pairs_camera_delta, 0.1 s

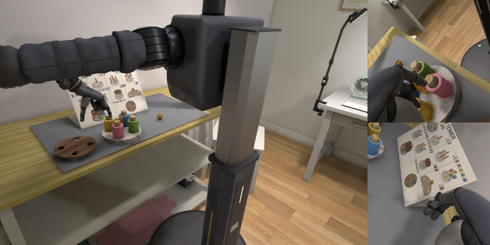R -53 -296 1249, -4 89 45, -99 3 -15, 54, tips 15 12 125, 24 81 125, 7 82 126, -10 40 66, -22 40 59. L -355 -24 917, -4 89 45, -91 16 -38, 64, tips 15 7 124, 15 -101 125, 6 -44 74, -10 -40 66, -21 -39 60. Base. Camera 550, 4 -89 -45

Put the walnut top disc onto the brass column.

R: position x=+0 y=+0 z=+0 grip=+1 thumb thumb_x=+0 thumb_y=+0 thumb_z=+0 index index_x=+0 index_y=+0 index_z=+0 middle middle_x=+0 middle_y=-1 middle_z=+0 ring ring_x=+0 ring_y=+0 ring_z=+0 little little_x=+0 little_y=+0 little_z=+0 | L: position x=-42 y=+31 z=-14 rotation rx=-0.2 ry=+1.2 rz=+1.0 grip=+1 index index_x=+0 index_y=+0 index_z=+0 ring ring_x=+0 ring_y=+0 ring_z=+0 little little_x=+0 little_y=+0 little_z=+0 | base forward=+0 left=+0 turn_left=+0.0
